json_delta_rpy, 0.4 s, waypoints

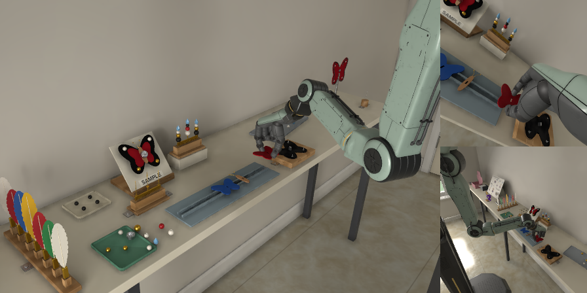R 541 -140 70, 1 0 -100, 100 1 1, 14, tips 20 33 148, 21 80 150, 8 54 76, -13 51 68. Base. Camera -185 848 694, 62 -65 -45, -71 -70 3

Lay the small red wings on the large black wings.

{"arm": {"position": {"x": 3.5, "y": -90.3, "z": 0.4}, "rotation": {"roll": -0.1, "pitch": 0.2, "yaw": 0.8}, "grip": 0.00, "thumb": {"thumb_x": 1.0, "thumb_y": 10.5, "thumb_z": -2.3}, "index": {"index_x": 1.4, "index_y": -10.3, "index_z": -2.4}, "middle": {"middle_x": 0.0, "middle_y": -0.7, "middle_z": 0.5}, "ring": {"ring_x": 0.0, "ring_y": -0.1, "ring_z": 0.1}}}
